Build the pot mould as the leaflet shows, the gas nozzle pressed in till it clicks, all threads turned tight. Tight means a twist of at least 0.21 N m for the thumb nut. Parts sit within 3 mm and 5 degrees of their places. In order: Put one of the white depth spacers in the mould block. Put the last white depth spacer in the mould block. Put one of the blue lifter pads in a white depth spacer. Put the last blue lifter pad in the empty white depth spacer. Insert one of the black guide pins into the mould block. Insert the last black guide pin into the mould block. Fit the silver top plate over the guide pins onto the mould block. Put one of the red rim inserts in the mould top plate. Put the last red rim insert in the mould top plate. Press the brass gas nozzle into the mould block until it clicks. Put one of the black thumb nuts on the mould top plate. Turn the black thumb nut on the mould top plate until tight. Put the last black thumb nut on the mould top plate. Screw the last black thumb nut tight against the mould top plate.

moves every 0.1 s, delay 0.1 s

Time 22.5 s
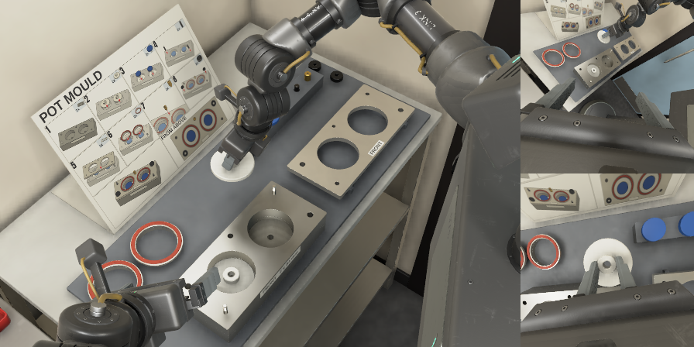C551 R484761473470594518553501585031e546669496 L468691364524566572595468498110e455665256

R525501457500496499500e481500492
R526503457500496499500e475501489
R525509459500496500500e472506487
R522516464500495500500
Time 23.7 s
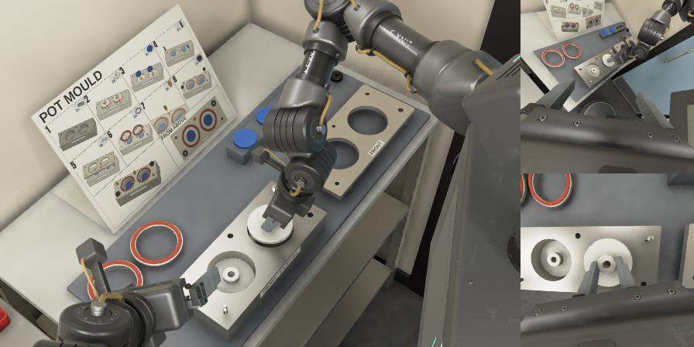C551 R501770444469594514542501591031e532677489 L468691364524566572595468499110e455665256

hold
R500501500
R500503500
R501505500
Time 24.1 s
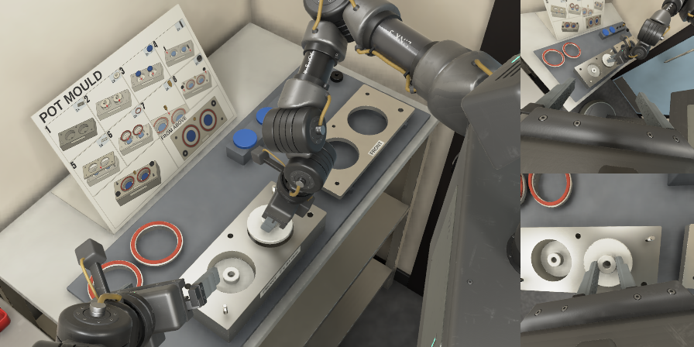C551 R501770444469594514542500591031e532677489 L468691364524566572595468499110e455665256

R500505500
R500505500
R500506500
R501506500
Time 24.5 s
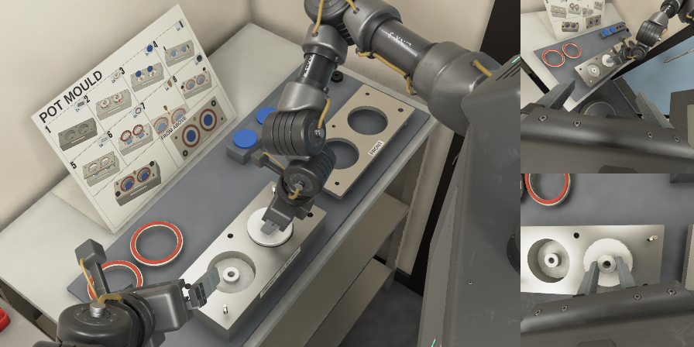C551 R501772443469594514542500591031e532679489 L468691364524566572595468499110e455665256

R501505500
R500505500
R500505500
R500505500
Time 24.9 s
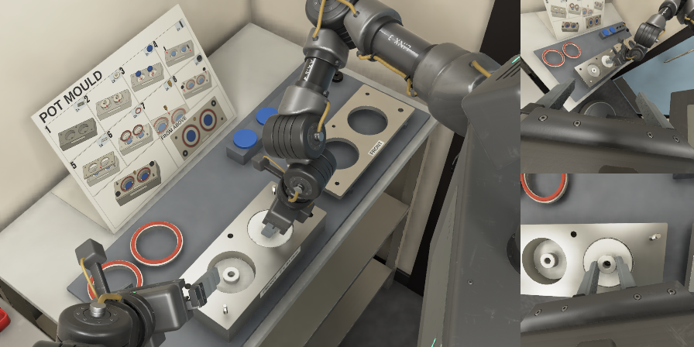C551 R501775444469594514542500591031e533681489 L468691364524566572595468499110e455665256

R500505500
R500505500
R501506500
R501506500
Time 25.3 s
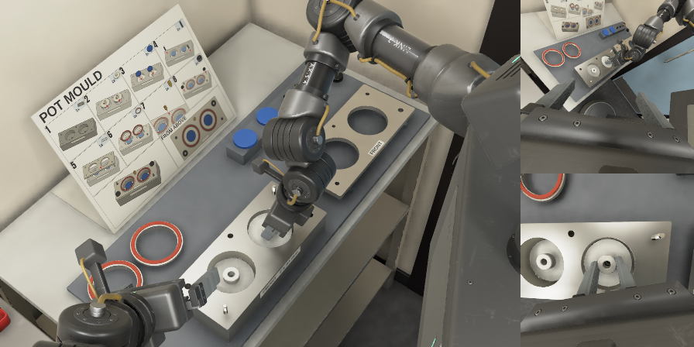C551 R501777444469594514542500591031e534683489 L468691364524566572595468499110e455665256

R500505500
R500505500
R500505500
R500504500
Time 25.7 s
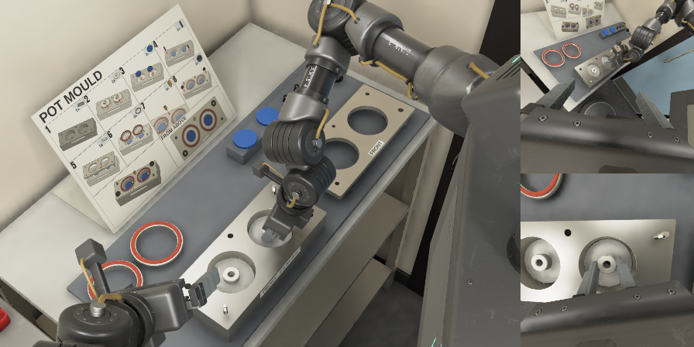C551 R501780444469594514542500591031e534685489 L468691364524566572595468499110e455665256

hold
hold
hold
R500500500500500500500
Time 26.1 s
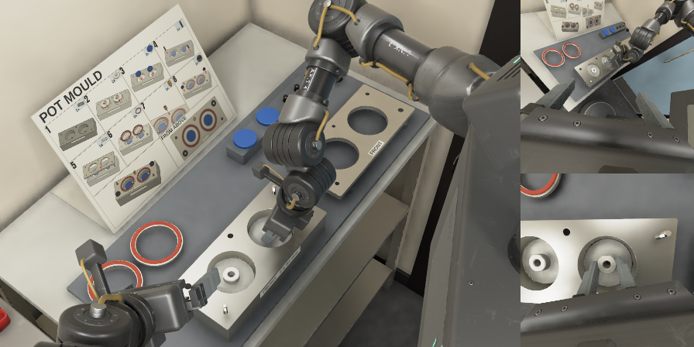C551 R501781444469594514542500591031e534685489 L468691364524566572595468499110e455665256

hold
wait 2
R500500500500500500511
hold
hold
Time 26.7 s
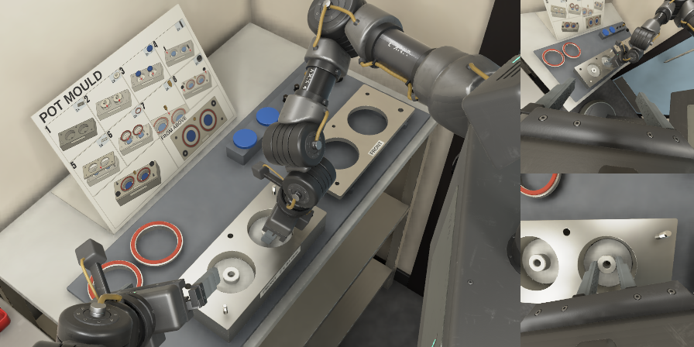C551 R501781444469594514542500591031e534685488 L468691364524566572595468499110e455665256

hold
R500498500
R500490500
R501479501500501500505
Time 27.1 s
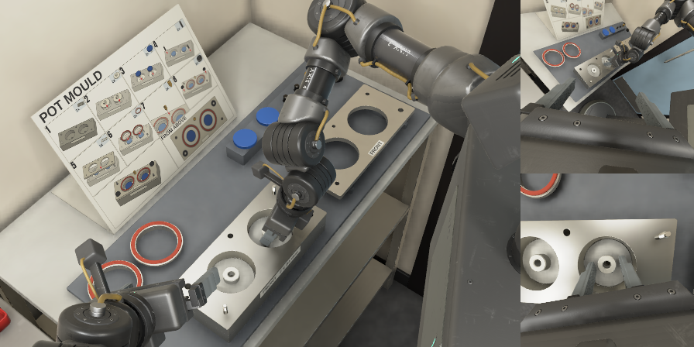C551 R501780444469594514542500591042e534685488 L468691364524566572595468499110e455665256

R501469508500505500500
R501465519500509500503
R502472533500511500500
R502483545500511500503
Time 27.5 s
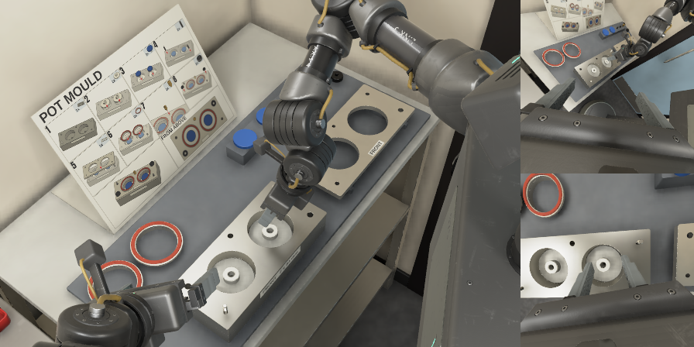C551 R501767449470594517550500587050e535676490 L468691364524566572595467498110e455665256

R503492551500509500500e547488521
R503498553500509500504
R502500553500509500500
R502500551500509500503
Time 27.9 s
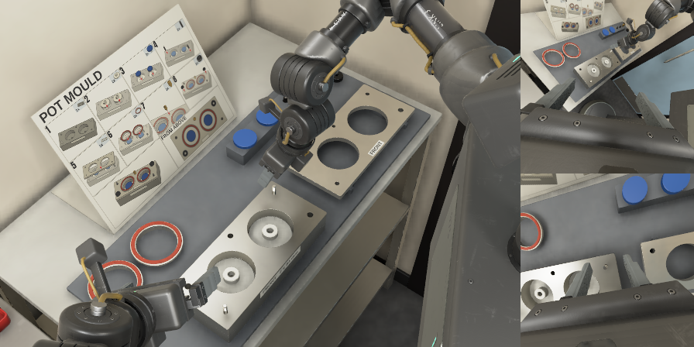C551 R503764471473594521562501579057e554671499 L468691365524566572595468499110e455665256

R502499552501509500500
R502500552501509500500
R503500551500508500500
R503501552500508500505
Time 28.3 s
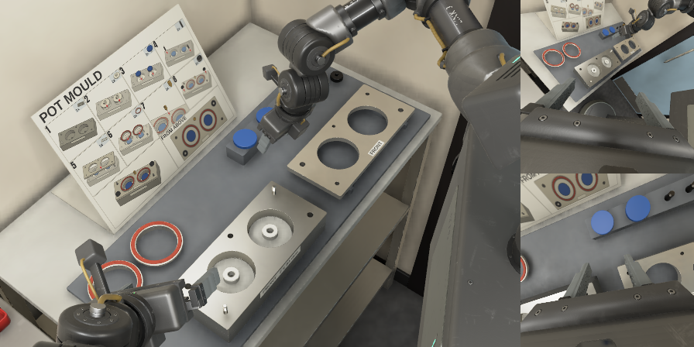C551 R504764493476594524572500570060e568670502 L468691364524566572595468499110e455665256

R501502550500508501500e511498501
R500504547501508500500e504499501
R498505538501508500500e496499500
R497507525500507500500e492501499
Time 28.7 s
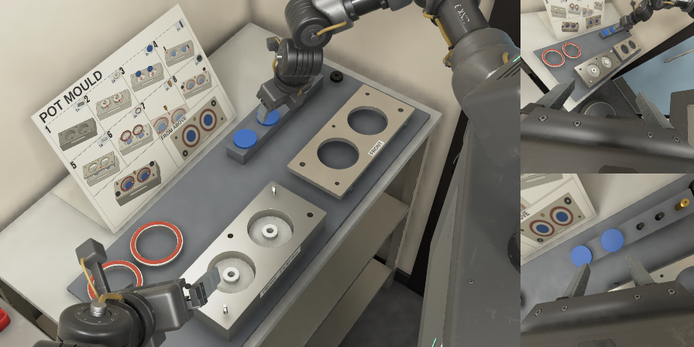C551 R505765514479594527579500561065e573670502 L468691364524566572595468499110e455665256

R498505513
R499502504501501500503
hold
hold
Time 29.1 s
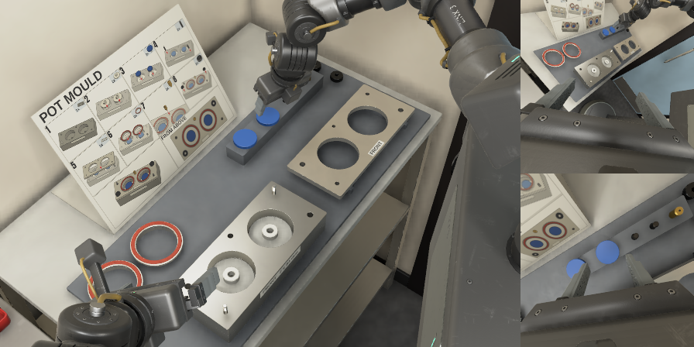C551 R504767519480594528582500557065e571671502 L468691364524566572595468499110e455665256

hold
hold
hold
R499509503500501501500
R497517506
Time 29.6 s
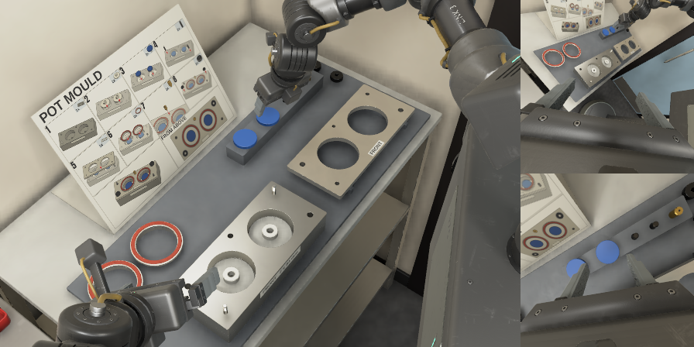C551 R504768519480594528582500557068e571671502 L468691364524566572595468499110e455665256

R496521507
R495521506
R496520506
R496517505
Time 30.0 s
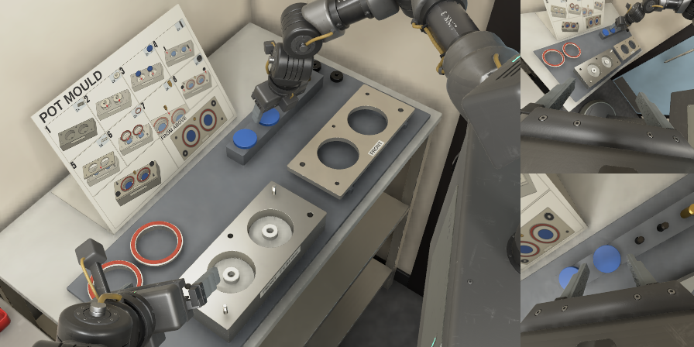C551 R502777522480594528583501556068e567674501 L468691364524566572595468499110e455665256

R498510503
hold
hold
R500499500500500500460
R500500500500500500460
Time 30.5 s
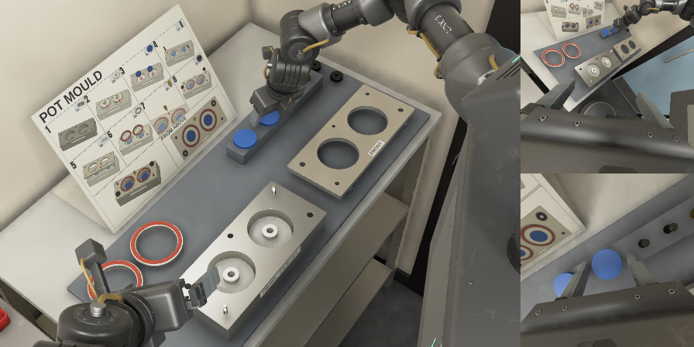C551 R501780523480594529583501556068e564677501 L468691364524566572595468499110e455665256

R500500500500500500460
R500500499500500500460
R500499499500500500460
R500499500500500500490
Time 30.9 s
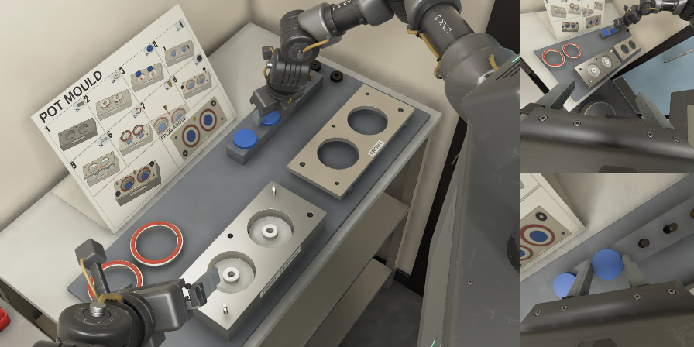C551 R501780524480594528583501556052e564677501 L468691364524566572595468499110e455665256

R500499500500500500490
R500500500500500500490
hold
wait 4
R500487500
